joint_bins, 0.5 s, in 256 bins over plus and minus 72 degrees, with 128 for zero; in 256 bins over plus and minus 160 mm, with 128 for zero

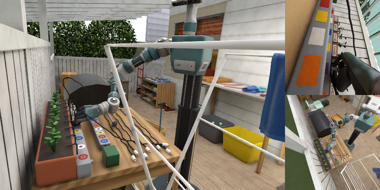R joints 41 47 -78 87 -44 -52 57, 647 -264 60, 68 -61 -41, 73 60 31, 0, tips 11 40 103, 18 60 106, 6 45 63, -10 43 56, -22 42 51. Torso joints 811. Base. Camera 1053 485 421, -76 -61 -25, -64 77 6

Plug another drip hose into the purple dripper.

126 126 127 124 118 124 144 0 128 128 128 128 128 128 128 128 128 128 128 128 128 128 128 127 128 128 128
